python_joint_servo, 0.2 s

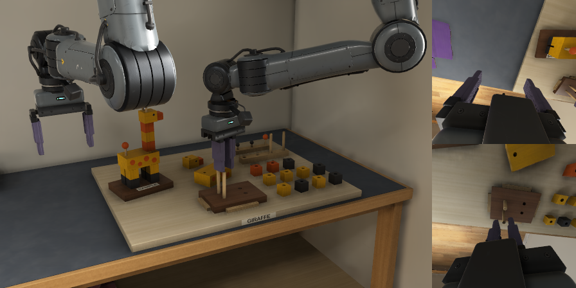R joints -13 13 -49 102 13 -83 21, 220 -36 123, 0 0 -100, 28 -96 0, 20. L joints -18 -3 10 114 1 -96 -12, 320 300 200, 0 0 -100, 0 -100 0, 94. Torso joints 771. Base. Camera -684 421 522, 85 -41 -33, -44 -90 -2
right.servo_j([-0.230, 0.227, -0.860, 1.780, 0.230, -1.455, 0.373])
right.gripper.move(0.020)
left.servo_j([-0.316, -0.054, 0.172, 1.996, 0.025, -1.675, -0.205])
left.gripper.move(0.094)
torso.move(0.771)
base.move(0.000, 0.000, 0.000)

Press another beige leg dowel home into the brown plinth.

right.gripper.move(0.000)
